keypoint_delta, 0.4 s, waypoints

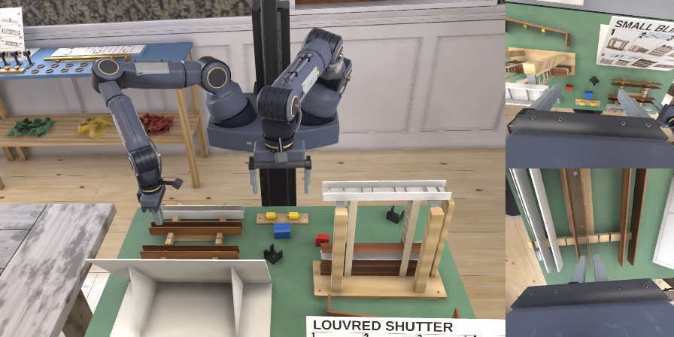R -359 934 1037, 0 100 -2, -7 -2 -100, 14. L 22 661 821, 0 100 0, -100 0 7, 110. Base. Camera 1019, -4 59 81, 100 7 0

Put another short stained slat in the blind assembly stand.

R491504501499499503499500503 L501500500499500500499500500 B500500500
